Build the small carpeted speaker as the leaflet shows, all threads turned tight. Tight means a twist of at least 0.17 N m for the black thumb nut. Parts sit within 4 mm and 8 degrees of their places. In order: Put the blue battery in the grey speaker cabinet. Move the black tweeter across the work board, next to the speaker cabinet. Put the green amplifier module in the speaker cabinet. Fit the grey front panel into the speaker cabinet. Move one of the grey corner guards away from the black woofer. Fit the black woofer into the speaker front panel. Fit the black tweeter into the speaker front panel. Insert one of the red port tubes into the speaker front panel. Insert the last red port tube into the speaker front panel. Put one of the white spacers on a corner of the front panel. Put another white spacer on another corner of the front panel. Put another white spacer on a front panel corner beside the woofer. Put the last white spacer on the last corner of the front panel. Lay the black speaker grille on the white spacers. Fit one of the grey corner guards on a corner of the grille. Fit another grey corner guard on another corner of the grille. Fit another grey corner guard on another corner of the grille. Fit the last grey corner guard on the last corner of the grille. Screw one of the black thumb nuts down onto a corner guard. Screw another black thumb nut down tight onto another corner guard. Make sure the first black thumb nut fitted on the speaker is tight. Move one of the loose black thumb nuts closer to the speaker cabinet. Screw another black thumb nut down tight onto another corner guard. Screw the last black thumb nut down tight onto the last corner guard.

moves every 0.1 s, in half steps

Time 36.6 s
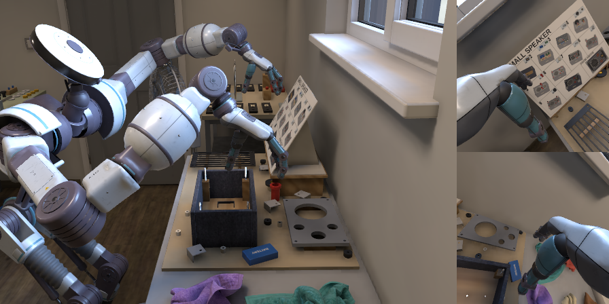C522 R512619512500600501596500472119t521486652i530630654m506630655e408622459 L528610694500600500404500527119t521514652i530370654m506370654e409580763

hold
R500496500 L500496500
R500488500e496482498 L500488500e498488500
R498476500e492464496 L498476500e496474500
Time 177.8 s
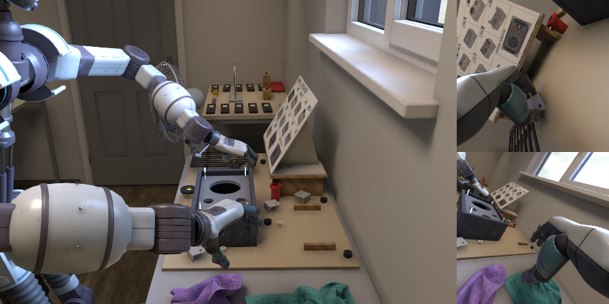C522 R500641456532588534560453565081t521507653i534609655m509608655e370573376 L508676649530585543405521524029t522466651i533417654m509417653e395580703

L492464475t501490498m500505499
L492464475t501488498i500507499m500506499
L493478486t501486497
L498488493t502485497i499508499m499507499
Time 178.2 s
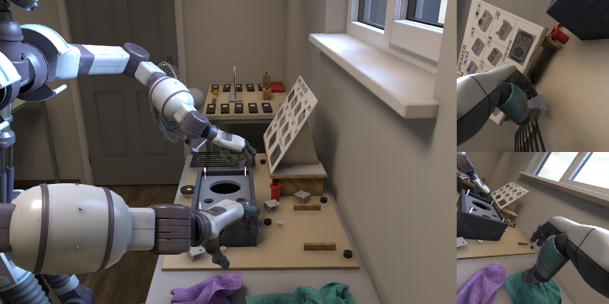C522 R500641456532588534560453565081t521507653i534609655m509608655e370573376 L506670644530585543405521524027t521467652i534419654m509418653e395578704

Lt502484496i499508498m499508498
Lt502483496i499509498
Lt502482496m500508498
hold
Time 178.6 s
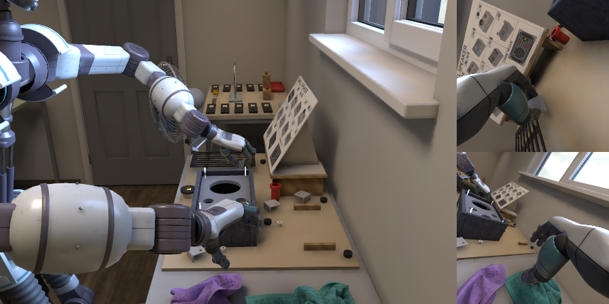C522 R500641456532588534560453565081t521507653i534609655m509608655e370573376 L506669644529585543405521524027t521467653i533420654m509419654e395578704

L500500500500502502500
L497502497495502511500
L495504495490500522500
L494506492487498528500
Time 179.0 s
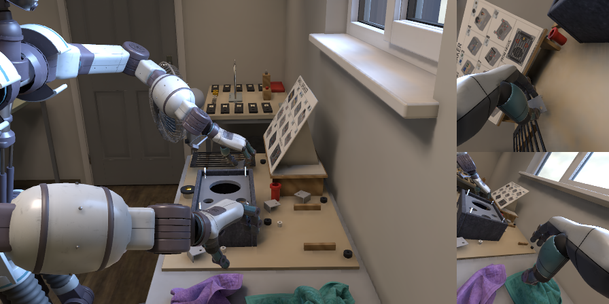C522 R500641456532588534560453565081t521507653i534609655m509608655e370573376 L505670643523589540404514524026t521467653i534420654m509419654e395576704

L494506490485500527500
L492506490485500527500
L494504492485500527500t503482495m499508497
L494504492485500529500e520480493
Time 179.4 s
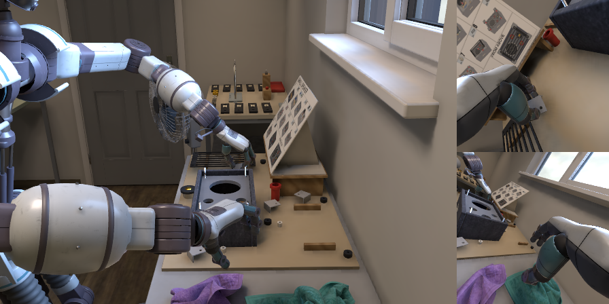C522 R500641456532588534560453565081t521507653i534609655m509608655e370573376 L503672641505595530403497523026t521467653i534420654m509419654e398573703

L494506492486500530500e523480491
L494506490487500528500e521486489
L494506492485498527500
L494506492485498527500
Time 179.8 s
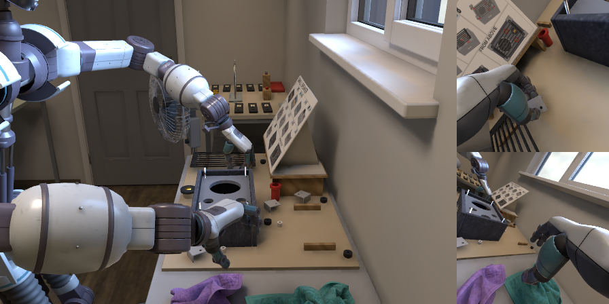C522 R500640456532588534560453565081t521507653i534609655m509608655e370573376 L501673639485597520405480524026t521467653i534420654m509419654e402570701

L492510492486500530500
L496508491487500528500
L496510491485500525500
L495518495489500518500
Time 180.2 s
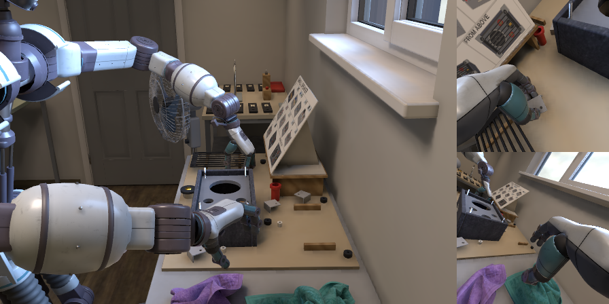C522 R500641456532588534560453565081t521507653i534609655m509608655e370573376 L499675636466594510410465527026t521467653i534420654m509419654e407571698

L497522497496500509500
L498514500499498504500t504481495
hold
Lt501482496i499509498
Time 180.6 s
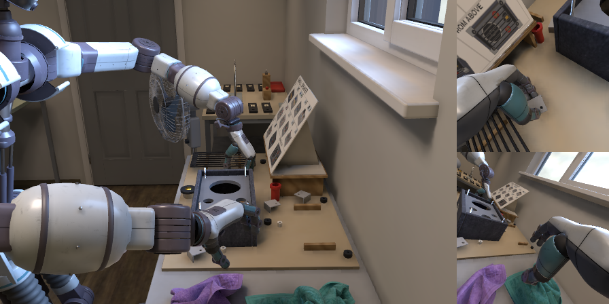C522 R500641456532588534560453565081t521507653i534609655m509608655e370573376 L498677636462592507412461528026t522467653i534421654m509420653e408572696

L500504502
Lt501483495i499508498
L500502502t501490497i499501499m500501499
Lt500503499i500490500m500491501
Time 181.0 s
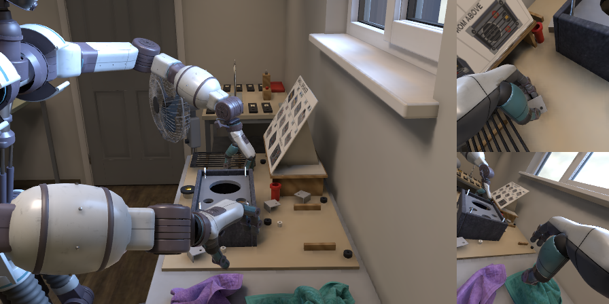C522 R500641456532588534560453565081t521507653i534609655m509608655e370573376 L498677636462592508412461527026t521467653i533421654m509420653e408572696

Lt500513500i500483500m500484501
Lt500515500i500483500m500484501
Lt500513500i500490500
Lt500505501i500492501
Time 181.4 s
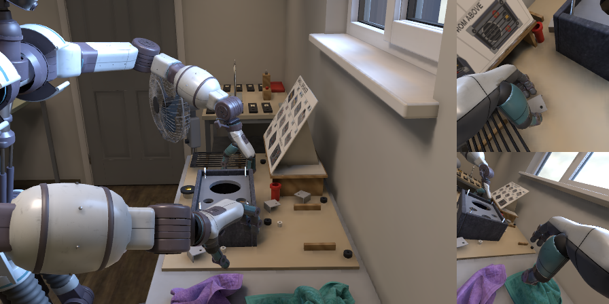C522 R500641456532588534560453565081t521507653i534609655m509608655e370573376 L498677636462592507412461527054t522481653i533407654m509405654e408572697

Lt500501501i501493501m500496501
Lt500499500i501493501m500496501
hold
Li501492501m500496501
L502502500i501491501
L502500500m500496501
L502498499i501491500m500496501
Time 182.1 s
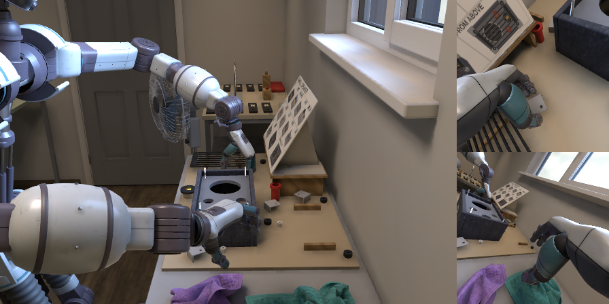C522 R500641456532588534560453565081t521507653i534609655m509608655e370573376 L498677636462592507412462527058t522481653i533404655m509402654e408572697

L502496499
L504480499i501493500
L504462499i501496500m500501500e499480504
L506448500i500503500m500502499
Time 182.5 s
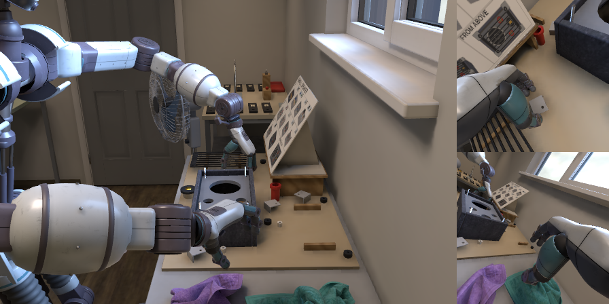C522 R500641456532588534560453565081t521507653i534609655m509608655e370573376 L498673636462592507412461527063t522481653i534396655m509400655e408570697

L504450499i499506500m500503499
L502466499i499506500
L502486499m500501500
hold
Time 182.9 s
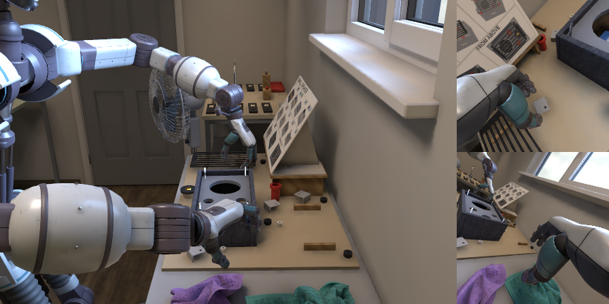C522 R500641456532588534560453565081t521507653i534609655m509608655e370573376 L499665636462592507412461527058t521481653i534402655m509403654e407567698

hold
hold
hold
L492498500497504487500
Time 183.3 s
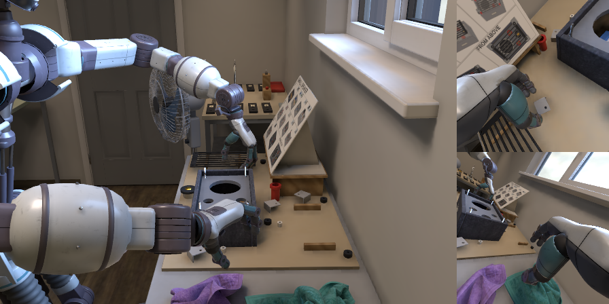C522 R500641456532588534560453565081t521507653i534609655m509608655e370573376 L499665636462592507412461527058t521481653i533403655m509403654e407567698

L484496500493506471500
L477494501489506460500
L475494500488506458500
L478496499491506463500
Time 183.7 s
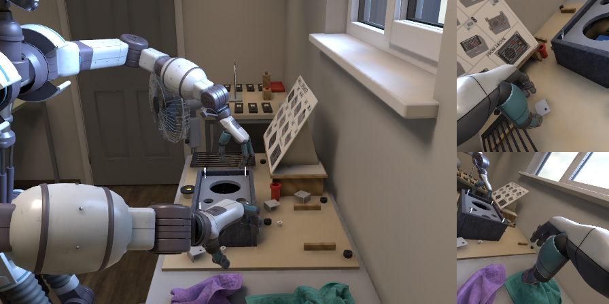C522 R500640456532588534560453565081t521507653i534609655m509608655e370573376 L497664635486599503407486533058t521481653i533403655m509403654e393569706

L483498496492506473500
L493500496496504484500
L498502500498500493500
L500500500499500498500
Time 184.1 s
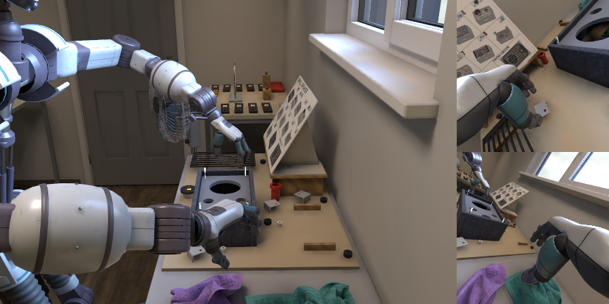C522 R500641456532588534560453565081t521507653i534609655m509608655e370573376 L495664635500600500406500535058t521481653i533403655m509403654e386570709

hold
L498500500
hold
L500504500
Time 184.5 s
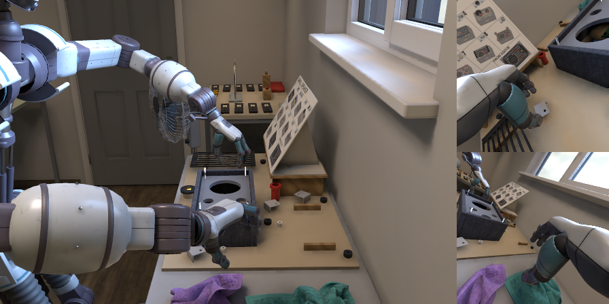C522 R500641456532588534560453565081t521507653i534609655m509608655e370573376 L495664635500600500407500536058t521481653i533403655m509403654e385570709

L500520502500498500500e507498498
L498538501
L498548500500498500500
L498550500
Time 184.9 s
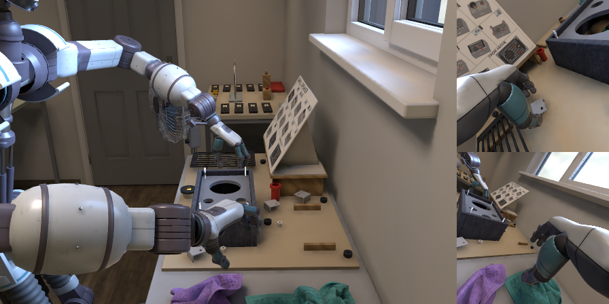C522 R500641456532588534560453565081t521507653i534609655m509608655e370573376 L495671635500600500406500534058t521481653i533403655m509403654e387571708

L500544500
L500534500
L500518500
L500506500
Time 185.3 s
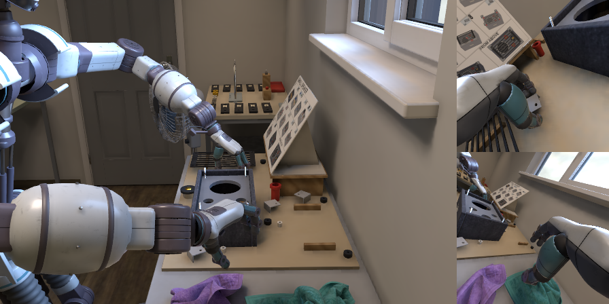C522 R500641456532588534560453565081t521507653i534609655m509608655e370573376 L495678635500600500406500534058t521481653i533403655m509403654e389574707

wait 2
Lt500499500i500502500m500501500
Lt500496500i500505500m500505500
Li500505500
Lt500496500i500505500m500505500
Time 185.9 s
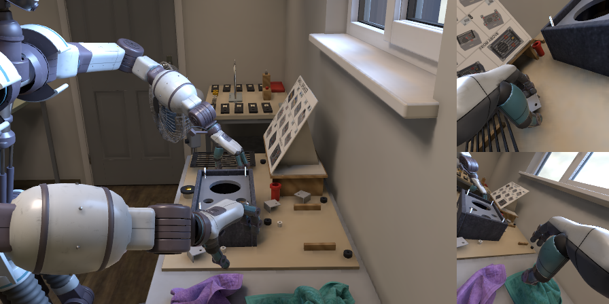C522 R500641456532588534560453565081t521507653i534609655m509608655e370573376 L495678635500600500406500534052t522479653i533407655m509407654e389574707

Lt500496500i500505500m500505500
Li500505500m500505500
Lt500497500i500505500m500505500
Lt500496500i500505500m500505500
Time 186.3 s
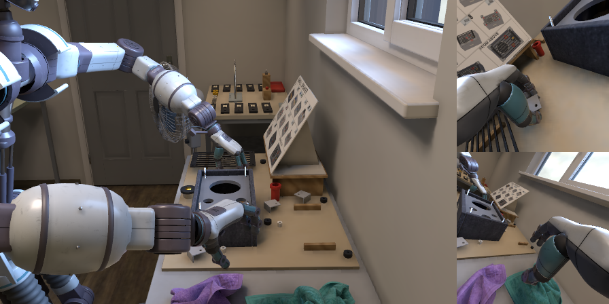C522 R500641456532588534560453565081t521507653i534609655m509608655e370573376 L495678635500600500406500534042t522475653i533413655m509412654e389574707

Li500505500m500505500
Lt500499500i500501500m501500500
Lt500493499i500503499m500502499
Lt501485497i499506498m500505498
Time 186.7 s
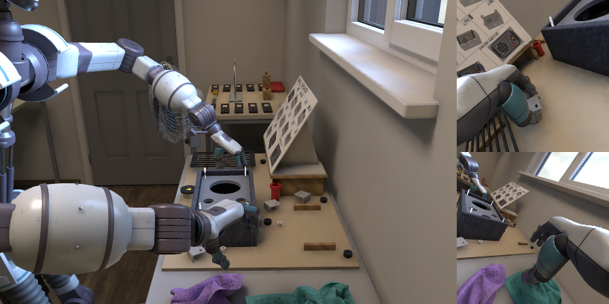C522 R500641456532588534560453565081t521507653i534609655m509608655e370573376 L495678635500600500406500534040t522475653i534415655m509414654e389574707

L500496500t501481496i499509498m499508497
L500468500m499508497
L502436499t501486497i499508498m499508498
L509406490500498500500t500493499i500506499m500505500
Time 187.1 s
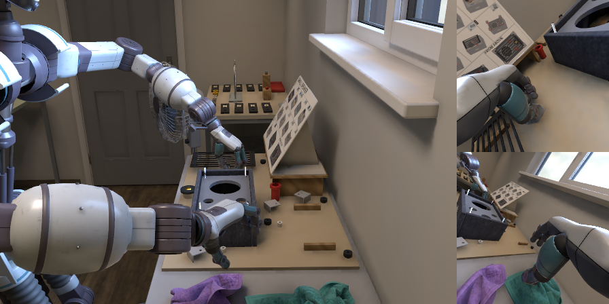C522 R500641456532588534560453565081t521507653i534609655m509608655e370573376 L495671635501600500406501534013t523456650i533424653m508422652e387572708

L514396477t499511504i501495502m501495503e501466502
L514426477t499510504i501497502m501497503
Lt499505503i501500502m500501502
Lt500497501
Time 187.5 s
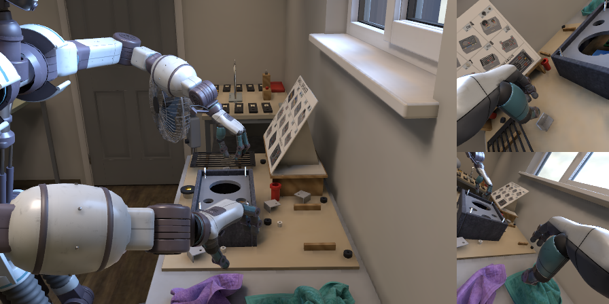C522 R500641455532588534560453565081t521507653i534609655m509608655e370573376 L497657631500600500406500533021t522464653i534422655m509421655e387567708

L501500502t500494500i500505500m500505500
Lt500494500i500506500m500505500
Lt500495500i500506500m500505500
Lt500495500i500506500m500505500
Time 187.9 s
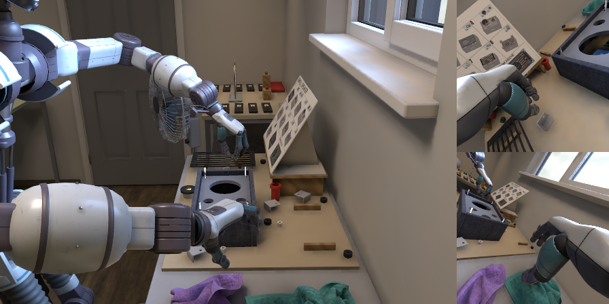C522 R500641456532588534560453565081t521507653i534609655m509608655e370573376 L497657632500600500406500533008t522457653i534429655m509428655e387567708

Lt500495500i500506500m500505500
Lt500496500i500504500m500505500
Lt517494500i502487503m501496503
Lt544476489i506443500m502466509
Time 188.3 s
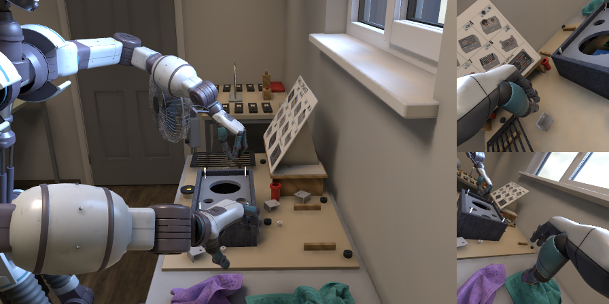C522 R500641456532588534560453565081t521507653i534609655m509608655e370573376 L497657632500600500406500533000t526451654i534432656m509432656e387567708

Lt557457471i507410481m501417499
Lt543443454i506411463m497396474
Lt508441448i498445466m495422467
Lt491461465i496477481m496460472
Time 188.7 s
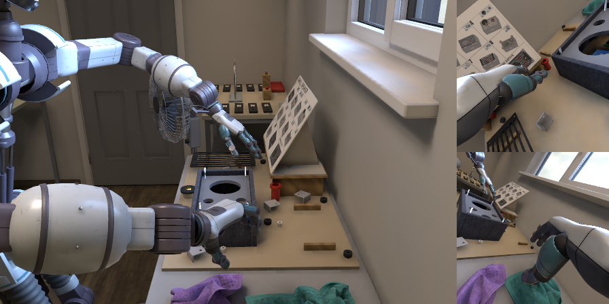C522 R500641456532588534560453565081t521507653i534609655m509608655e370573376 L497657631500600500406500533044t587392608i541330628m508326641e387567708

Lt490483485i496497497m498491492
Lt495498500i499507507m500511509
Lt495509512i501514513m500561527
Lt487518519i502526519m501616501
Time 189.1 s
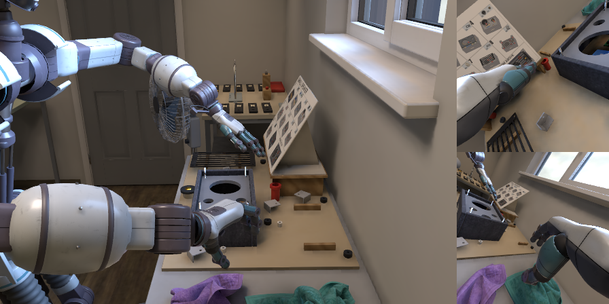C522 R500641456532588534560453565081t521507653i534609655m509608655e370573376 L497657632500600500406500533022t574377598i538332630m506336646e387567708

Lt476525519i502529519m501616443
Lt476519511m501567427
Li501511505m500517451
Lt492505501i500505502
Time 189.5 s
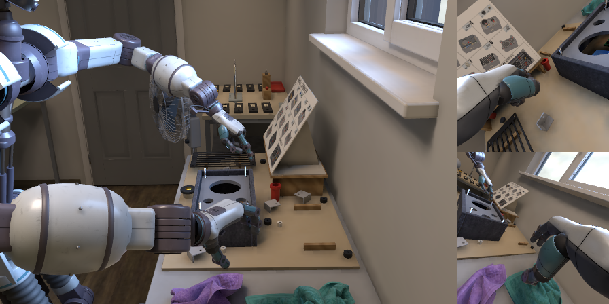C522 R500641456532588534560453565081t521507653i534609655m509608655e370573376 L497657632500600500406500533000t547401616i540361648m508450587e387567708

Lt498503502i500503501m500500494
L497500503500500502500t499503501
L487506526498504510500t499502500
L474512553493508519500m500500499
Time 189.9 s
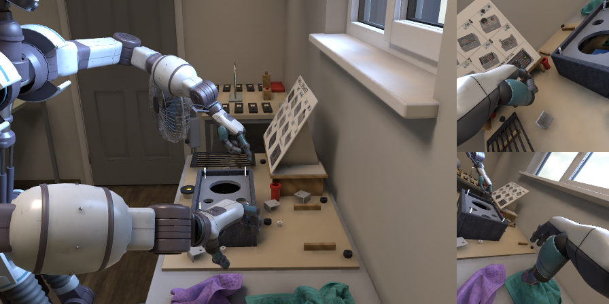C522 R500641456532588534560453565081t521507653i534609655m509608655e370573376 L496657633497600500406498535000t545404617i540364649m507450581e386567709

L462518577492512531500e470504511
L456520584493516537500
L464518569494514533500
L475510550499508522500
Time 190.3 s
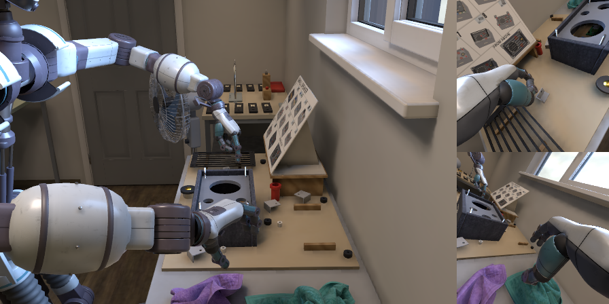C522 R500641456532588534560453565081t521507653i534609655m509608655e370573376 L487661649475597495412480544000t544405617i540364649m507450580e382567710

L485506525501504513500
L493502511
L497500503
hold
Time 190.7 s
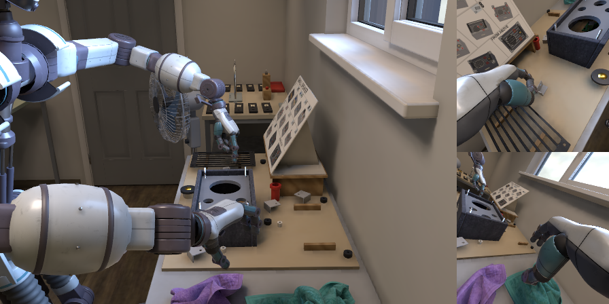C522 R500641456532588534560453565081t521507653i534609655m509608655e370573376 L485661652470595496415475546000t544405617i540364649m507450580e382568710

hold
hold
L501522502500502502500
L501544504
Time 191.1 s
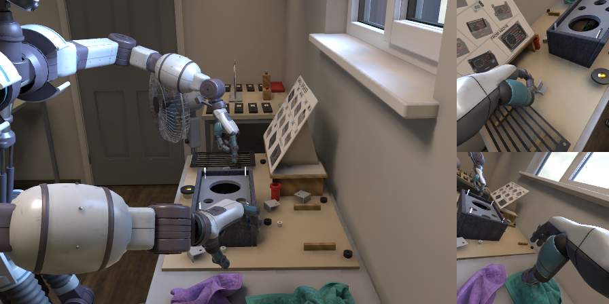C522 R500641456532588534560453565081t521507653i534609655m509608655e370573376 L485662652470595496415475546000t544405617i540364649m507450580e382568710

L499552504
L500542502
L492524500
L484508496
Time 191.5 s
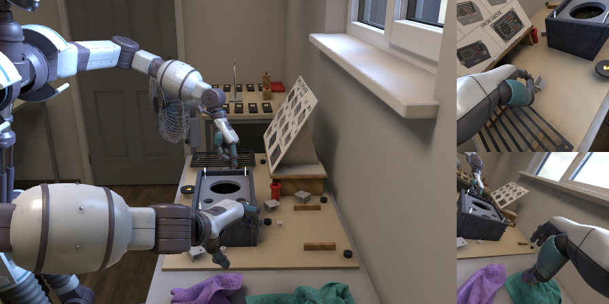C522 R500641456532588534560453565081t521507653i534609655m509608655e370573376 L484672653469595496415474546000t544405617i540364649m507450580e384571709

L481492495
L479486495
L476484496
L476486496
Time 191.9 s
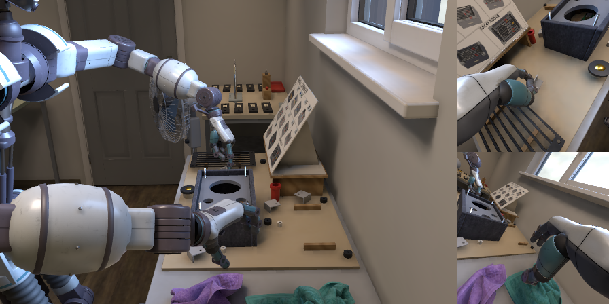C522 R500641456532588534560453565081t521507653i534609655m509608655e370573376 L479669652469595496415474546000t544405617i540364649m507450580e380570711

L477490494
L474494496
L472496495
L472500495
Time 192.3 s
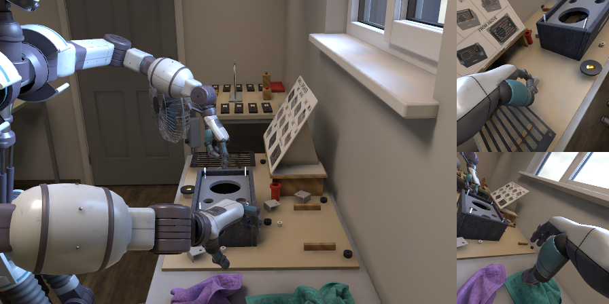C522 R500641456532588534560453565081t521507653i534609655m509608655e370573376 L474668651469595496415474546000t544405617i540364649m507450580e375569712

L474504496
L474508496
L477508494
L481510495
